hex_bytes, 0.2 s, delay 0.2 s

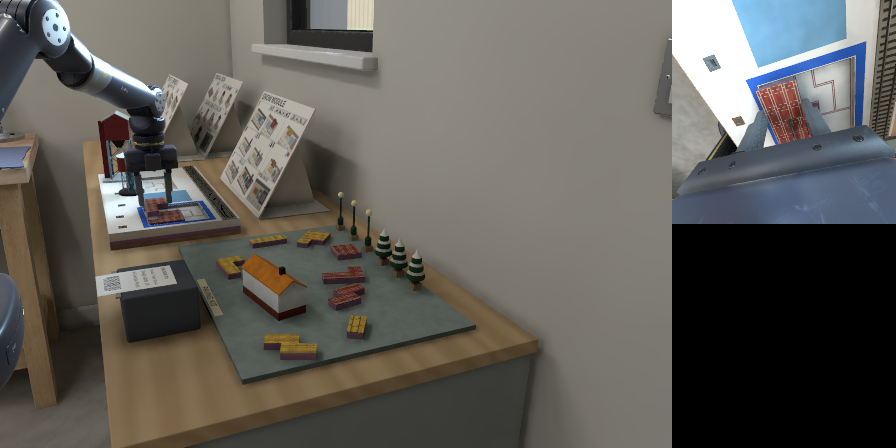R -415 383 1256, 1 100 0, 91 -1 41, 50. Base. Camera 452, 0 33 94, 100 -1 0

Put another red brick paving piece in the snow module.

8007FF831800800800989800800800
